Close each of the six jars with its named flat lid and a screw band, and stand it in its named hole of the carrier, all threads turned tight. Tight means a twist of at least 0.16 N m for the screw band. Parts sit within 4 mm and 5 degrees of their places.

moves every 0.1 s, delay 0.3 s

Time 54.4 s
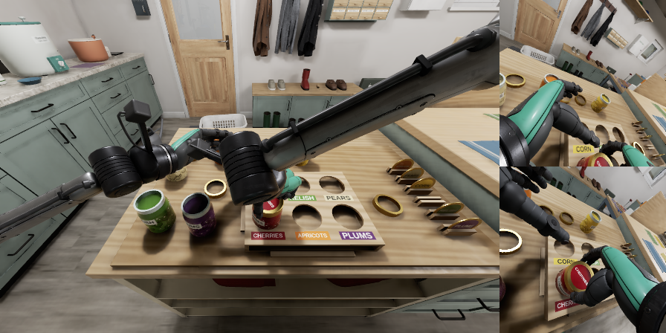C542 R508580307500600502555498584065t514508624i523588625m506588625r490543555l478542551e569491278 L487558331592535516518500402096t515513623i521394624m504394626r487393622l472395602e379561251 E500530

R500501499500501500500t502526497i499487500m501487499
Rt501509500i500496500m500495500
Rt500499500i500501500m500501500
R500501499500501499500t500499500i500501500
R500495499t500499500i500502500m500502500
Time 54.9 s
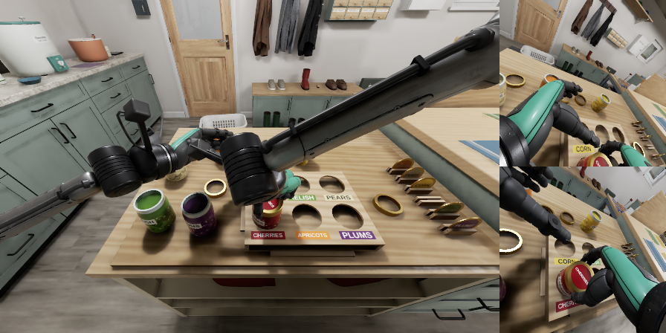C542 R508579307500600502555499583065t513509624i523588625m506588625r490543555l478542551e568490277 L487558331592535516518500402096t515513623i521394624m504394626r487393622l472395602e379561251 E500530

R500488499500500500500t500498500i500502500m500502500
R500478499t501494500i500506500m500505500r500499501l500499501
R501473499500499500500t501490500i500509500m500508500r500499502l501497503
R501476500t501493500i500506500m500506500r500498506l501498505
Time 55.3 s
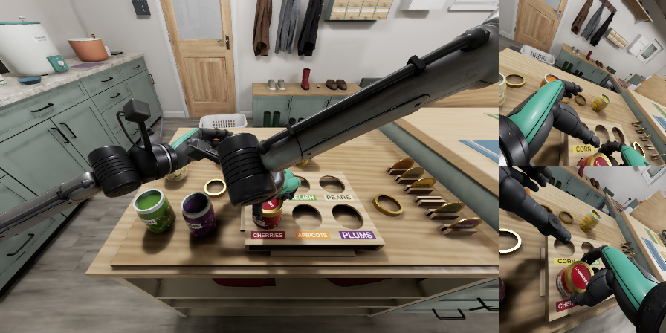C542 R508579307501600502556498583069t513506624i523590625m506590626r490543555l478542551e568490277 L487558331592535516518500402096t515513623i521394624m504394626r487393622l472395602e379561251 E500530

R500482500i500501500m500502500r500499504l500499503
R500491500t501500500i500497500m500498500r500498507l500501504
R500496500i500497500r500499505l500499504
Rt501501500r500499505l501499504
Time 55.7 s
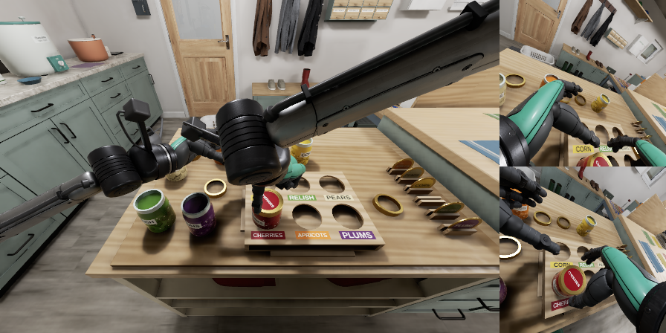C542 R508570307500600502555498583086t514498624i523599625m506598626r490542558l478540553e571487274 L487557331592535516518500402096t515513623i521394624m504394626r487393622l472395602e379561251 E500530

hold
R501500500t500503500i500498500m501498500 L499500501
R506500502500499500500t500508500i500493500m501493500 L496500505
R514500503500498501500t500512500i500489500m500489500 L491501510500501500500
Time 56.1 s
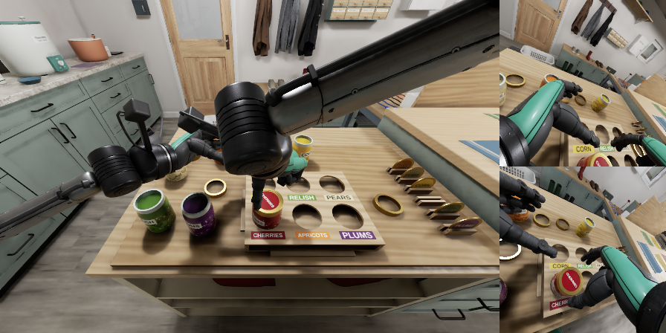C542 R508567307500600502555498583083t515498624i523595626m506596626r490540566l479539559e572487273 L487558331592535516518500402096t515513623i521394624m504394626r487393622l472395602e379561251 E500530

R525500506500496501500t500512500i500489500m500489500e528502489 L484502518
R535500508500495501500t500512500i500489500m500488500e538505484 L478503526500501500500
R545499511501494501500t500511500i500489500m500488500e553519481 L471503534500502500500
R553500513501494502500t500510500i500488500m500487500e564533476 L465504540500502500500
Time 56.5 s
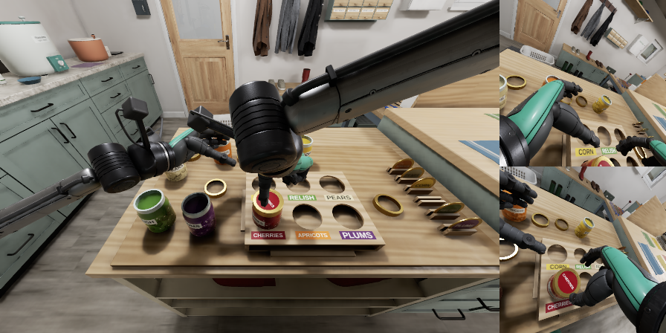C542 R512567308499600502554499584065t515507624i523587626m506587626r490540566l479539559e576487272 L485558334593535516517500401096t515513623i521394624m504394626r487393622l472395602e379560251 E500530

R559501514500493502500t500509500i500488500m500487500e568545469 L462505545500502500500
R560500514500493502500t500509500i500494500m500494500e562548461 L461504546
R560500513501493501500t500502500i500494500m500495499e553554457 L460505543500502500500
R560500513501493501500t500503500 L458506537500502500500
